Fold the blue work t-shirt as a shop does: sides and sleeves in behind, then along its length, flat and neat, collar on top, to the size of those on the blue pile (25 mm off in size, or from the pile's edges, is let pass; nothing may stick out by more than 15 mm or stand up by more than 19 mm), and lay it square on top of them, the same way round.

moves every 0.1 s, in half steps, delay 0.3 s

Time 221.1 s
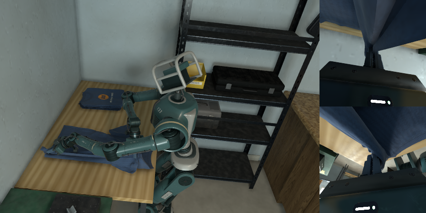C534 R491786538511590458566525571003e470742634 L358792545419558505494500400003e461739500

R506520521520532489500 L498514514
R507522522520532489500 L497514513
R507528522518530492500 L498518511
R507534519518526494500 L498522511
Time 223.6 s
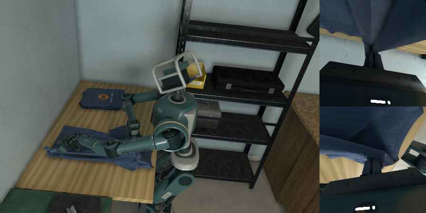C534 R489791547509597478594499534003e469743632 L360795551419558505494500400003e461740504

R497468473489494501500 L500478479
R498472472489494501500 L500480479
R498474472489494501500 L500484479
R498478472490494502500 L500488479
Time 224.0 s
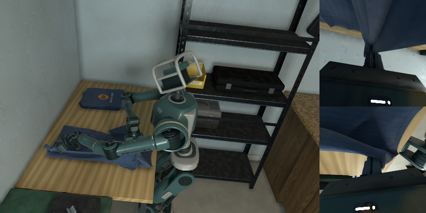C534 R489784543509596473592502538003e468741631 L361791548418558505494500400003e461737498

R498482475490494502500 L500488482
R498486480493496502500 L499492486
R499490486495496503500 L498494490
R499496492496498502500
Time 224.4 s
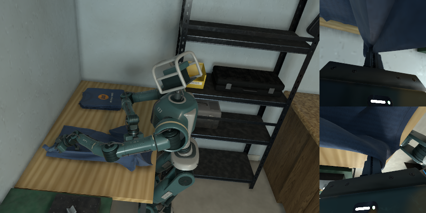C534 R488779537510594466591506542003e468740628 L361787544418558505494500400003e461736494

hold
R500500500
hold
hold
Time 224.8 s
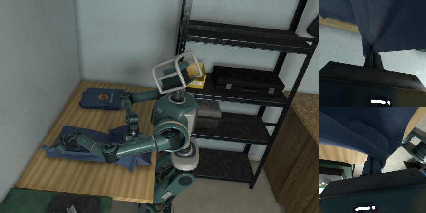C534 R488778535509593464590508543003e468740628 L361787542418558505494500400003e461735493

hold
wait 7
R501500498499496502500 L498500499
R501500498497490503500 L500500497
R501500498495486506500 L498500496
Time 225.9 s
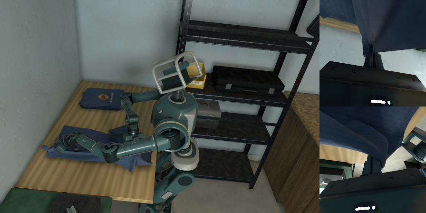C534 R488778535509593464590508543003e468740628 L361786542418558505494500400003e461735493

R501500498493480508500 L498500496
R500500497492476512500 L498500496
R501500496491472513500 L497500495
R500500494490470515500 L497500495
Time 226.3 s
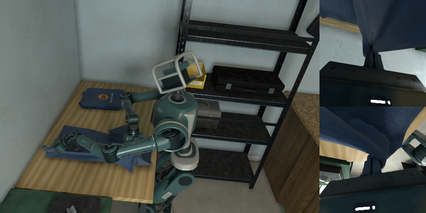C534 R488778534509592462585513552003e468740628 L361786542418558505494500400003e461735492

R501500493488468516500 L497500495
R501500493489466519500 L498500493
R499502492489466519500 L498500493
R499502492490468518500 L498500493
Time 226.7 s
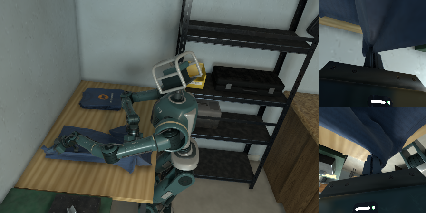C534 R488778533508590457570526567003e468740630 L360787541418558505494500400003e461735492

R499502492490470518500 L498500493
R499500492489470519500 L497500492
R499502492490468521500 L497500492
R501502490489468522500 L497500492
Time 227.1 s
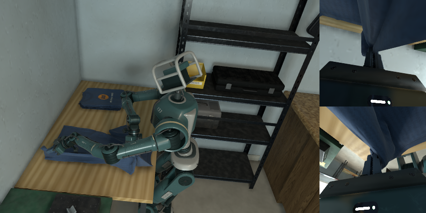C534 R488778531506587452547540578003e468739631 L360787539418558505494500400003e462735491

R500504487489470522500 L498502490
R499504489490470523500 L498502490
R499506489490470523500 L498504490
R499506486490472523500 L497504492
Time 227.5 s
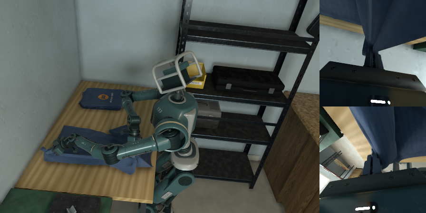C534 R488779529504584446522552583003e468739632 L360787537418558505494500400003e462735490

R499506486490472523500 L497504492
R500506484490472523500 L498504490
R500506484492472525500 L498504490
R500508484492472525500 L498506490
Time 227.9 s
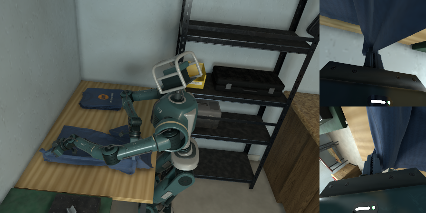C534 R488780527502581441494559581003e468738632 L359787535418558505494500400003e462735489

R499508486492472525500 L496506489
R499508486492472525500 L496506489
R499506483492472528500 L498504490
R499508483492472528500 L498504490
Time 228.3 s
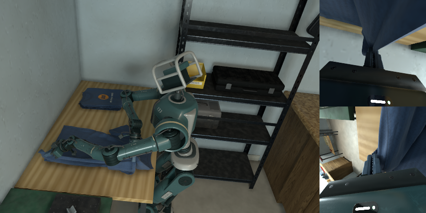C534 R488782523500577436464560572003e468738631 L358789533418558505494500400003e462736488

R499508483492474528500 L498506490
R500510482492474528500 L496508489
R500510482492474528500 L498508487
R498510480494474529500 L498506487
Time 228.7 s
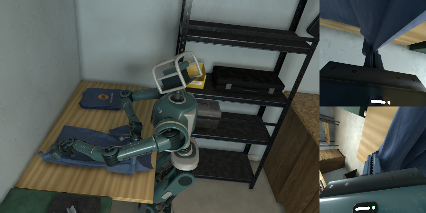C534 R487783519498573431440554559003e467736629 L358790531418558505494500400003e463736488

R498512480494476529500 L498508487
R498512477494476529500 L498508487
R498514477494474529500 L498510487
R500514476495474530500 L496510486
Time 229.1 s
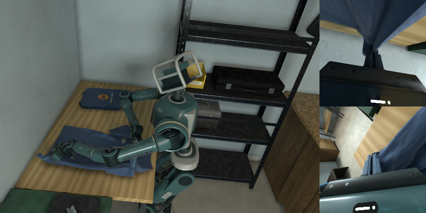C534 R487785516496569428422543546003e467736626 L358791529418558505494500400003e463737487

R498516475497476529500 L497512485
R498516472498476530500 L497514482
R496518470498474530500 L497516482
R497522466499476528500 L496520480
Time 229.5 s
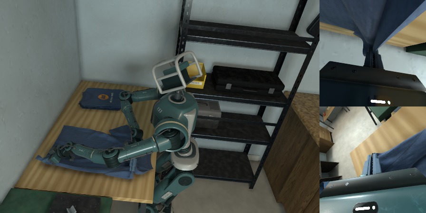C534 R487788511495565424408526529003e466735621 L357793526418558505494500400003e463738486

R497526463499478526500 L495522478
R497528463500484518500 L495522478
R497532466502490513500 L498522477
R498528472505494507500 L499522483
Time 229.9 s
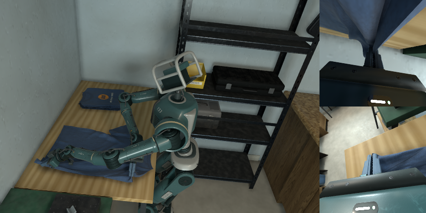C534 R487793503495563423401507512003e466734613 L356797521418558505494500400003e464740486

R497526476506496502500 L497520485
R497518482506498502500 L496514489
R499514489504500501500 L499508492
L501504496
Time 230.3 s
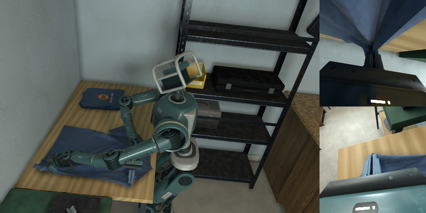C534 R486799497496565424400501506003e468734605 L356802517418558505494500400003e465742487

L500502497
R500500500
hold
hold
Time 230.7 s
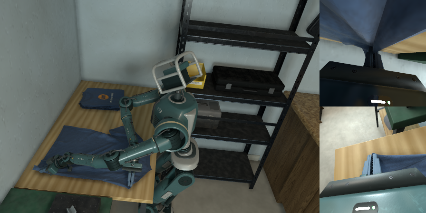C534 R486801496495567426400500506003e468734602 L356803516418557505494500400003e465742487

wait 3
R507502498500500500510 L500500494500500500510
R513502498500500500519 L499500489500500500521
R514500499 L497500485
R511498499500500500517 L499500486500500500518
R511500499 L499500486
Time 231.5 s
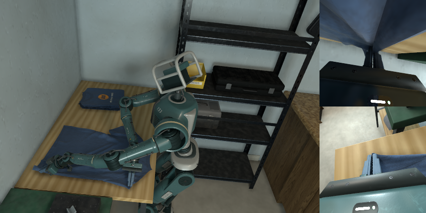C534 R487801495495567426400500506015e468734602 L356803515418558505494500400018e465742486

R513500498500500500509 L499500486500500500511
R511500499 L499500486
R508500499 L501500490
R506500500
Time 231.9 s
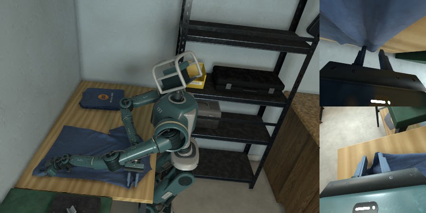C534 R489801495495567426400500506036e469736601 L355803513418558505494500400040e465742485

hold
L499500502
hold
hold
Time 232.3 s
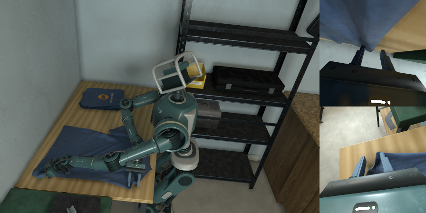C534 R491801495495567426400500506040e469736601 L356803511418558505494500400044e465742484

hold
R501490508e497498510 L501488498
R501478517e493490518 L504476498
R499464528502502501500e488478526 L508462497
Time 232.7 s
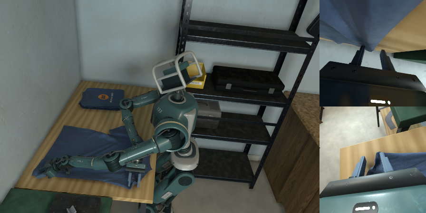C534 R491801495495567426400500506040e469736601 L355803511418558505494500400044e465742485

R497454537500504500503 L513454498500500497503
R494452556500508500500 L520452498
R488456572503512500500 L526456501500500494500
R480462585504516498500 L533464505500500494500
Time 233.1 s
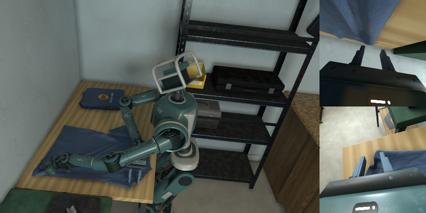C534 R491794501494567426400500508041e467732607 L357796510419558505494500400047e466738479

R470466590504520498500 L535470509500500494500e509470468
R460472592507524498500 L538476511501500493500e508474472
R454476590508524499500 L539480515499500492500
R447482589507526498500 L543484518499500492500
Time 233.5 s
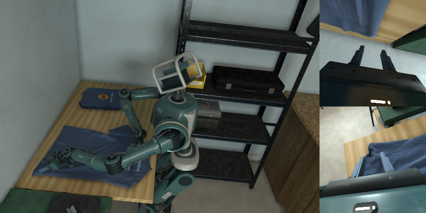C534 R487786518486568428402500519043e464726623 L364788511421561505494500400047e468732471

R444486589508528497500e515476584 L544486519499500492503
R442488590508528497500e520476581 L546488521499500489500
R439490587507528498500e524476576 L550490525499500489500
R433496585503528500500e528480574 L554492526499500489500
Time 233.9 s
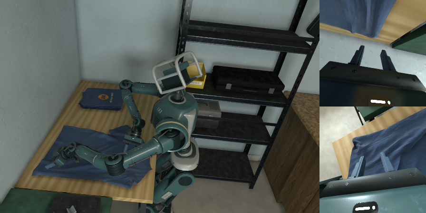C534 R476781536475572436407500537043e466720640 L372784515425565504494500400047e470728466

R431500583501530498500 L559494527500500487500
R429500579500530500500 L563492531500500484500
R426500577500528500500 L565494532499500483500
R422502575499528502500 L568496535499500483500
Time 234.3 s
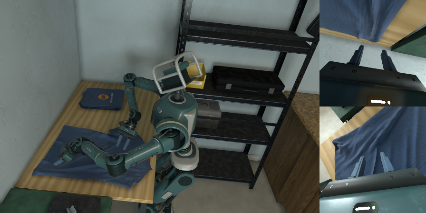C534 R460780556462574445418500558043e472716656 L385782521431573504494500400050e471726463

R422502573499528502500 L570496539499500483503
R422500570500528503500 L573496541498500480500
R417500566500528503500 L574496545498500480500
R414500563499528502500 L577498548498500480500
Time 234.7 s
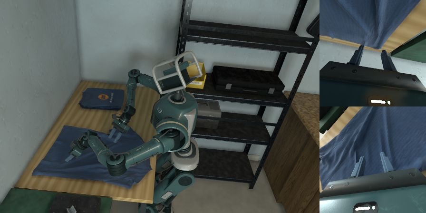C534 R446780570452573452430501571043e479714667 L398781527439579503494500400053e471724463

R412502559497528503500 L582498552500500479500
R408500552499528504500 L585498554498500477500e481490531
R407502544499528504500 L588498557498500477500e479488537
R410500534499526504500 L588502557498500477500
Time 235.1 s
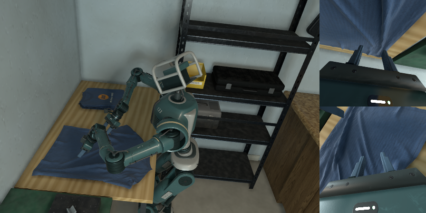C534 R428780583442572462446500584043e482714671 L415780537452587503494500400053e469723466

R413502525499524504500 L588502560498502477500
R415504519499522504500 L586504563500500479500
R418508516499520504500 L584506564500500479500
R422512514500520506500 L583508566498500480500
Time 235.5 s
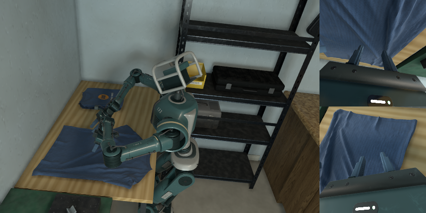C534 R408780591434570473463500593043e479715667 L433780549466594502494500400053e464721475

R423512513499520507500 L583508566498500480500
R426514513499518507500 L582510568500500482500
R429514513499516507500 L577510566500500482500
R433516508499514507500 L576510565499500483500
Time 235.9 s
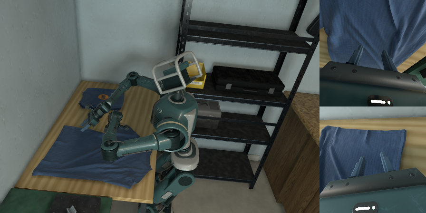C534 R391782594428568483477500597043e474719659 L451781563480598501494500400053e460724488

R437516506499512507500 L573510563499500483500
R448514505500510506500 L562510556499500486500
R456510505500508506500 L553510548500500487500
R467508501500506506500 L540508537501500490500
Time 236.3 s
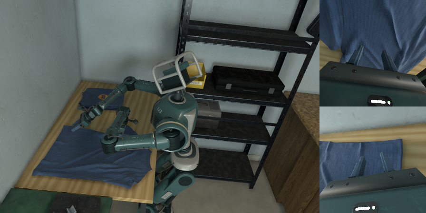C534 R377785596424564490487500599043e470724650 L467783577492600500494499400053e458728503

R477506502 L526504525
R489504501 L514502512500502497500
hold
hold
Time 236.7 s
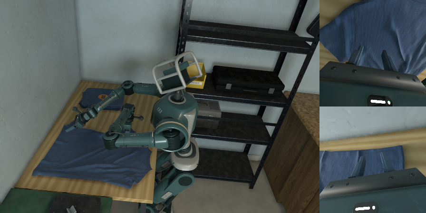C534 R369787596422562494492500600043e468727643 L476785586499600500494500400053e459731512

hold
R500500500500502500500 B500498500
B500493500
B500485500
R500500503 B500477499
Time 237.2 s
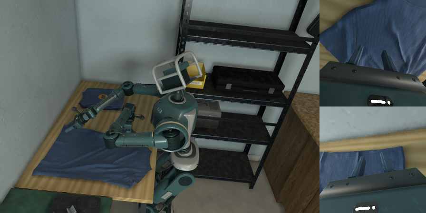C534 R369787596421562494492500600043e468728643 L476785586500600500494500400053e459731513

B499471499
B499468499
B499467499
B500469499
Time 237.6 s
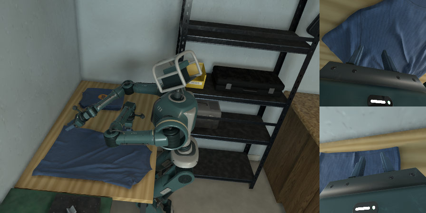C534 R369787603421562494493500600043e468728652 L477785593500600500493500400053e460731521

B500473500
B500480500
B500487500
hold
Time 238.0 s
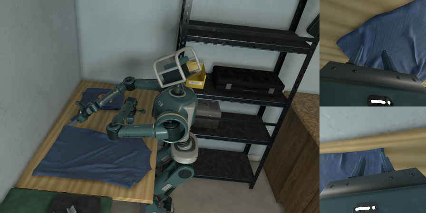C534 R370787618421562494493500600043e470728665 L478785607500600500493500400053e460731535

hold
hold
L500500500
hold
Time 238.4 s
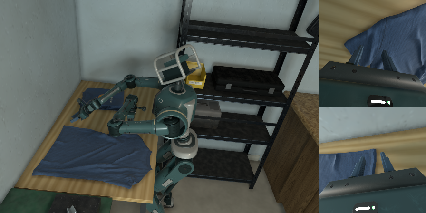C534 R371787622421562494493500600043e470728668 L478785611500600499493499400053e461731538

hold
hold
R497502500 L500504503500498500500
R494506500 L500510506500494500497
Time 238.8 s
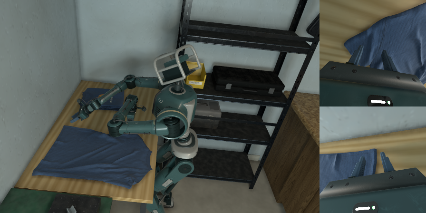C534 R370787622421562495493500600043e470728668 L478785611500600500493500400053e461731538

R490510499500500503500 L499516507500492500500
R487512500500502503500 L499520510500492500500
R483516501 L500526513500492500500
R483520501500504500500 L500530513500492500500
R483522501 L500532513502492501500
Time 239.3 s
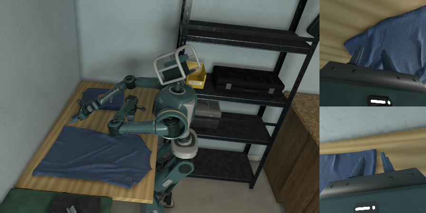C534 R369789622421561495493500600043e469729666 L478788613500600499498499400050e461733539

R483522501500502503500 L500534513502492501497
R486526501 L501536511501492498500
R487528500 L501538508500494500500
R489526501 L499536507500496500500
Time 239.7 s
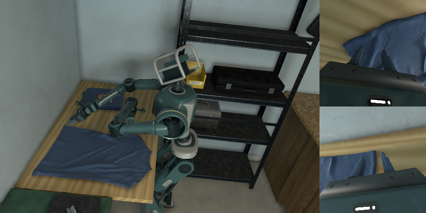C534 R365793622421561496495500600043e469733660 L478793615500600500503500400050e462736542

R492526501 L500534506
R496524502 L500530503500498500500
R500522500 L500526500
R500516500 L500518500
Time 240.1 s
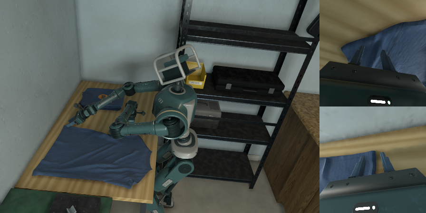C534 R362799623420560497496500600043e469737654 L478802617500600500507500400047e464740543

R500512500 L500512500500500500497
L500506500500500500496
R500510500 L498506499
L498506499500500500503
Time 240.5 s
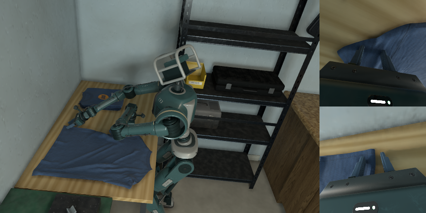C534 R362802623420559497496500600043e470740652 L478806617500600500508500400044e464742544

hold
hold
hold
R503508497501500498496 L500506494498500499493
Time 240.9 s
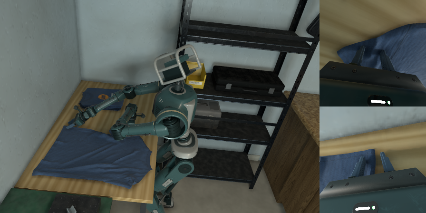C534 R362802622419559496496500600043e470740652 L478806617500600500508500400046e464742543

R502504491501500498490 L499506492498500499490
R502504491 L499506489
R501504493500500497495 L500506487500500500490
R501504490500500497500 L500506487500500500490
R501504493501500498493 L499506489500500500495
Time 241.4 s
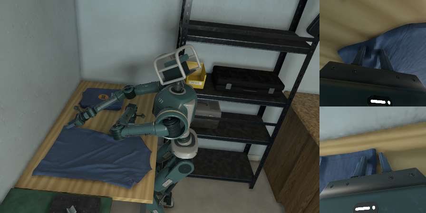C534 R362802621419559496496500600033e470740652 L478806616500600500508500400036e464742543

R501504493 L499506492
R501504496501500498495 L499506492498500499494
R501504493 L499506489
R501504493500502500494 L499506489500500500494
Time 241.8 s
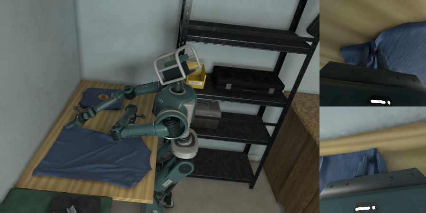C534 R362802620420560496495500600021e469740650 L478806614500600501508501400023e464742541

R501504493
R500504494 L499506492
R501504496
hold
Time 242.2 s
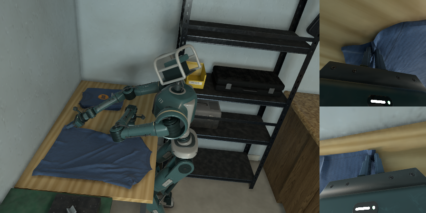C534 R362802618420559497496500600010e470740649 L478806613500600501508501400011e464742539

hold
R501504498500500497497 L500506497498500499497
hold
L498506496
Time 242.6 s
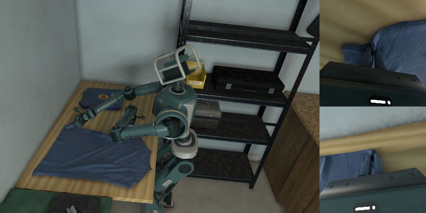C534 R362802618420559497496500600009e470740648 L478806612500600501508501400011e464742539

R500504500500500500503 L500506497
R500504500500500500495 L500506497499500502495
hold
hold
